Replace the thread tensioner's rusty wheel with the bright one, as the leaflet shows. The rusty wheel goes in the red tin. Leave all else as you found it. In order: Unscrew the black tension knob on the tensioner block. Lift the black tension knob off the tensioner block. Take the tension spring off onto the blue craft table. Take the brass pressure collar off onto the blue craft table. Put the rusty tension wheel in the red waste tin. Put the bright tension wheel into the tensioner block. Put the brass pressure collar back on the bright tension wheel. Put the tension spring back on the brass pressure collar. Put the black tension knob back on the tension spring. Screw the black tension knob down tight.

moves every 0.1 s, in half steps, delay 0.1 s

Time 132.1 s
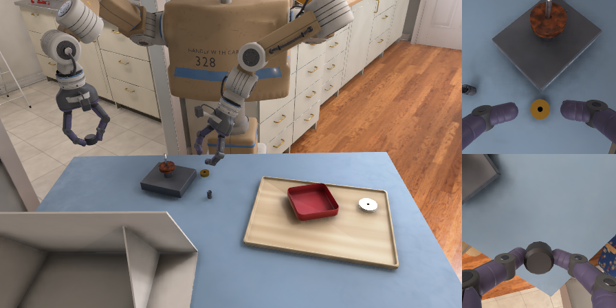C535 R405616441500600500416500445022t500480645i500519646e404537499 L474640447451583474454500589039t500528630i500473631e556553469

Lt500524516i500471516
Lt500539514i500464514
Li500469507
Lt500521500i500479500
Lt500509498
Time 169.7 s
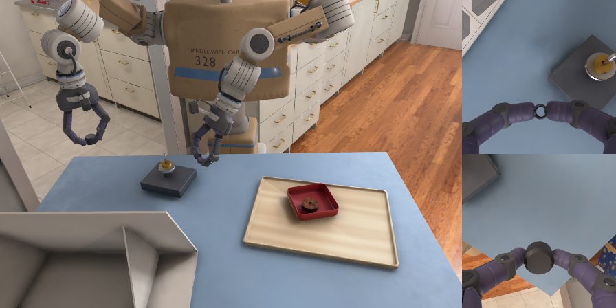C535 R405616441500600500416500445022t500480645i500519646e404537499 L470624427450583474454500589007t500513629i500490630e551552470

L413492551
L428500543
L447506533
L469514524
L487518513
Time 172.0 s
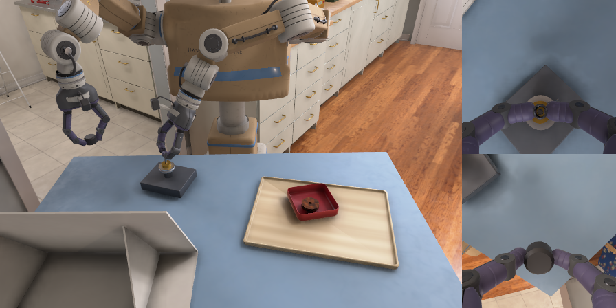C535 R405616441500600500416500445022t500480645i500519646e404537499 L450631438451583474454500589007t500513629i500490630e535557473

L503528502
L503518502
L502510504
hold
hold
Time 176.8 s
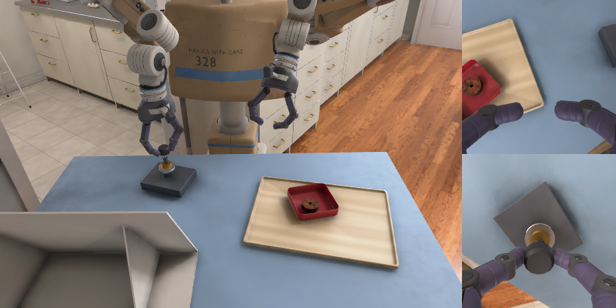C535 R451626439500600500416500445022t500480645i500519646e428544491 L518613440470583453416500554028t500522630i500478630e589539481

R498508503
R498506503
hold
R500500504
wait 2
R500500504500544500500
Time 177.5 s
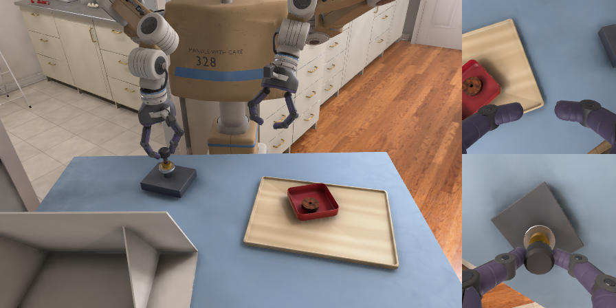C535 R451627439500600500416500445022t500481645i500519646e428545491 L518613440470583453416500554028t500522630i500478630e589539481

R500500504500588500500
R499500506501608498500
R499500506501612498500
R499500506500612500500e503512495
R499500506500610500500
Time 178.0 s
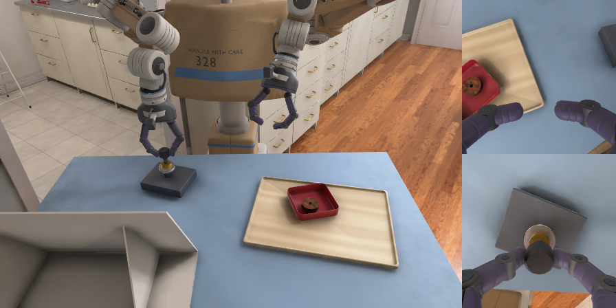C535 R451627439500600500403500522022t500481645i500519646e427548489 L518613440470583453416500554028t500522630i500478630e589539481

R499500506500610500500e504504498
R499500506500612500500
R499500506500610500500e503504499
R499500506501610498500e502500501
R500500507500610500500
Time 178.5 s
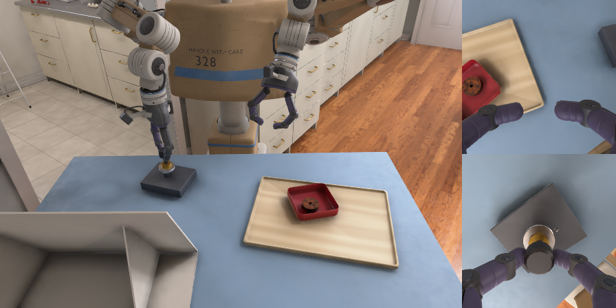C535 R451627439500600500466500594022t500481645i500519646e427548489 L518613440470583453416500554028t500522630i500478630e589539481

R501500505500612500500e504506498
R500500504500612500500e504502500
R500500504500610500500e504502500
R500500504500610500500e503504499
R500500504500610500500
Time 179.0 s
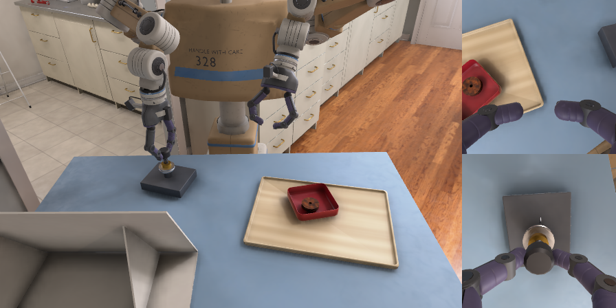C535 R451627439500600500561500579022t500480645i500519646e427548489 L518613440470583453416500554028t500522630i500478630e589539481

R500500504500610500500e504506498
R500500504500610500500e502502501
R500500504500612500500e502502501
R498500503500608500500e503504499
R498500503500610500500e504506498
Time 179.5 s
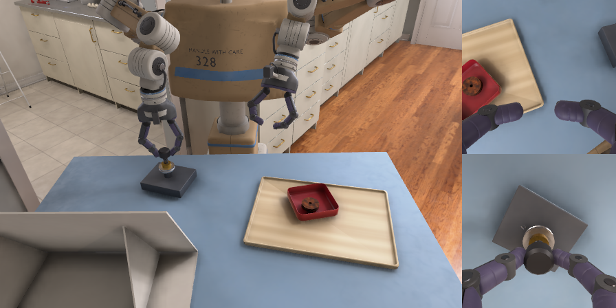C535 R451627439500600500600500491022t500481645i500519646e427548489 L518613440470583453416500554028t500522630i500478630e589539481

R498500503500608500500e504506498
R498500503500610500500e504506498
R498500503500610500500e503504499
R498500503500610500500e504506498
R497500505500604500500e504506498
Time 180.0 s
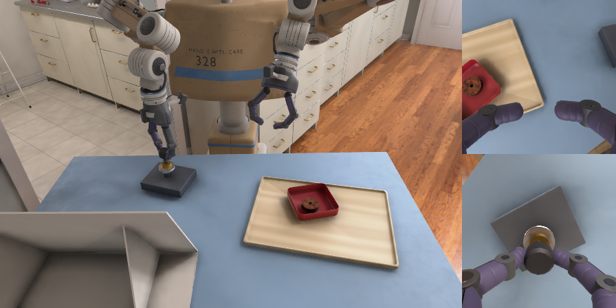C535 R451627439500600500547500412022t500481645i500519646e427548489 L518613440470583453416500554028t500522630i500478630e589539481

R497500505500566500500
R497500505500526500500
hold
hold
Rt500512495i500484494
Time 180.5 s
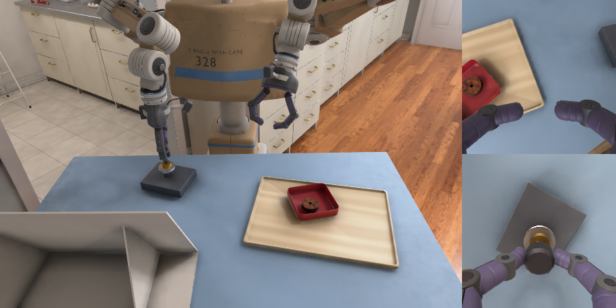C535 R451627439500600500509500400023t500481645i500520646e427549489 L518613440470583453416500554028t500522630i500478630e589539481

R497500505500498500500t500504499i500494499
Rt500499500i500501500
R496500502500490500500t500496500i500502500
R496500502500452500500t500495500i500504500
R498496503500414500500t500494500i500505500
R500494504500394500500e507478511
R499494506500390500500t500498501
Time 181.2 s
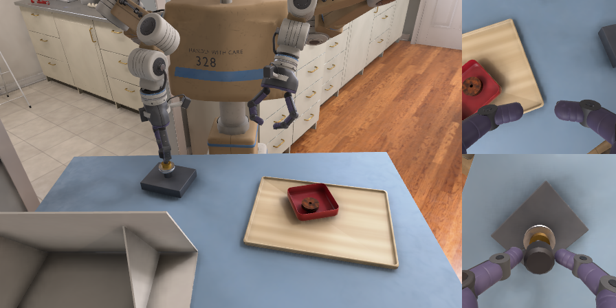C535 R451627439500600500558500419035t500474645i500525646e427546490 L518613440470583453416500554028t500522630i500478630e589539481

R497496505500392500500e505494503
R498496503501390498500
R498496503501390498500e504504498
R498496503498392499500e502506497
R498498503498390499500
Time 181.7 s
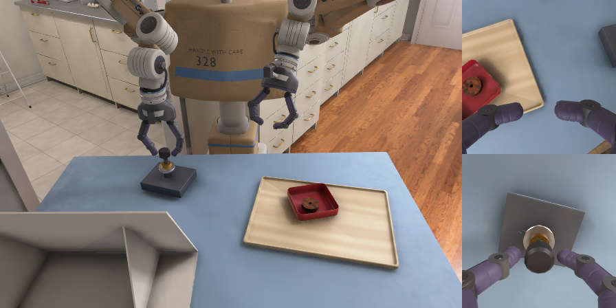C535 R451627439500600500600500504037t500473646i500526646e427544491 L518613440470583453416500554028t500522630i500478630e589539481

R498496503500392500500e505504499
R500496504500390500500e508508495
R500498504500390500500e505508496
R498500503500390500500
R498498503500392500500e505504499
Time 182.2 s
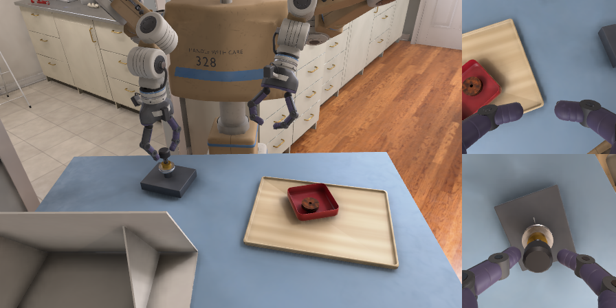C535 R451627439500600500551500586037t500473646i500526646e427543491 L518613440470583453416500554028t500522630i500478630e589539481

R498498503498390499500e503508495
R498498503498390499500
R498498503500390500500e505504499
R500496504500390500500e508508495
R499498502500390500500e505508496
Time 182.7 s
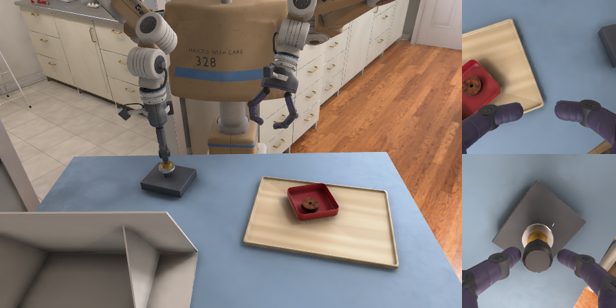C535 R451627439500600500456500590037t500473646i500526646e427544491 L518613440470583453416500554028t500522630i500478630e589539481

R498498503498390499500e504504498
R498498503498392499500e501504498
R498498503500392500500e503504499
R500498504500392500500e507504497
R500498504500390500500e504506498
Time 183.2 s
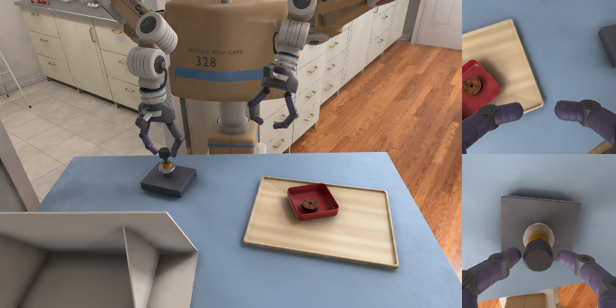C535 R451627439500600500401500512037t500473646i500526646e428544491 L518613440470583453416500554028t500522630i500478630e589539481

R498498503500390500500
R498498503500398500500
R498496503500436500500
hold
hold
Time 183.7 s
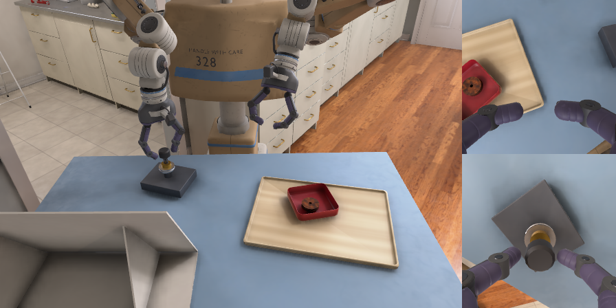C535 R451627439499600500416500445037t500473646i500526646e429542493 L518613440470583453416500554028t500522630i500478630e589539481

hold
Rt500506500i500495500
hold
R498498503498502499500t500506500
Rt500506500i500495500
R498498503500504500500t500503499i500496499
